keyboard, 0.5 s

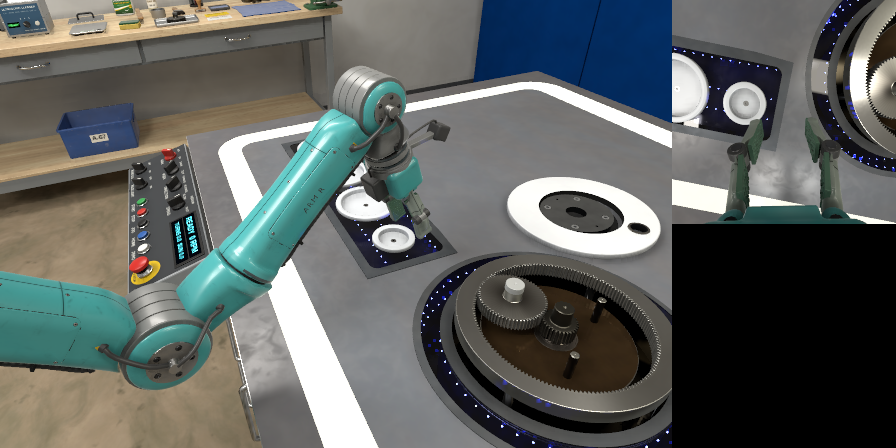R 98 431 612, 28 94 19, 56 0 -83, 50. Camera 538, -3 58 82, 100 5 0

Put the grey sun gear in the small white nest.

> d80 r1 s84 e9
